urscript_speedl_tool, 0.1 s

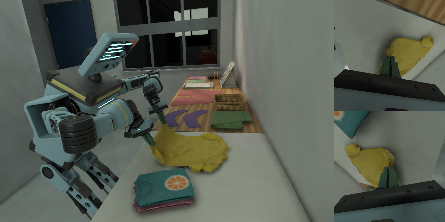R -103 450 888, 44 89 13, -88 40 24, 4. L -48 450 1146, 34 89 -31, 90 -40 -15, 3. Base. Camera 556, -2 31 95, 100 7 0

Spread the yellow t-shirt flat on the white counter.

speedl(in_tool([0.015, 0.121, 0.053, -0.18, 0.10, -0.01]), a=5) # right
rq_move(248) # right
speedl(in_tool([0.015, -0.121, 0.054, 0.18, 0.11, 0.00]), a=5) # left
rq_move(255) # left
set_base([0.000, 0.000, 0.00])
